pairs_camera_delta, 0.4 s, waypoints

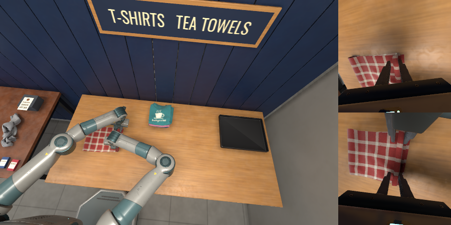R -398 245 1138, -30 37 88, 95 20 25, 29. L -393 134 1199, -31 49 81, 95 19 25, 29. Base. Camera 1970, 4 -47 -88

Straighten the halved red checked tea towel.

R: position x=+45 y=+2 z=-2 rotation rx=-1.2 ry=+7.7 rz=-4.2 | L: position x=+46 y=+2 z=-2 rotation rx=-0.8 ry=+8.0 rz=-4.3 | base forward=+0 left=+0 turn_left=+0.0
